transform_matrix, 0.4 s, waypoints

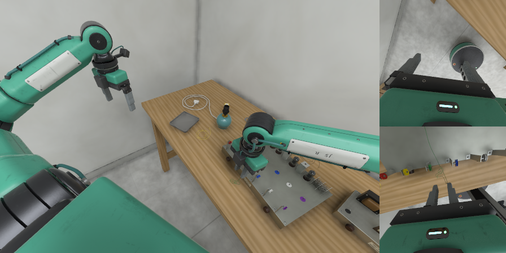R 470 41 110, 0 0 -100, -56 -83 0, 24. L 396 505 283, 0 0 -100, 0 -100 0, 110. Base. Camera 125 45 604, 62 38 -69, 52 -86 0
right matrix: 0.829 -0.560 -0.002 0.470 -0.560 -0.829 0.002 0.041 -0.003 0.000 -1.000 0.110; gripper: 0.024
left matrix: 1.000 0.000 -0.002 0.396 0.000 -1.000 -0.002 0.505 -0.002 0.002 -1.000 0.283; gripper: 0.110
base: 0.000 0.000 0.000

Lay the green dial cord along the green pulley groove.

right matrix: 0.830 -0.558 -0.003 0.470 -0.558 -0.830 0.001 0.041 -0.003 0.001 -1.000 0.110; gripper: 0.018
left matrix: 1.000 0.000 -0.001 0.396 0.000 -1.000 -0.001 0.506 -0.001 0.001 -1.000 0.282
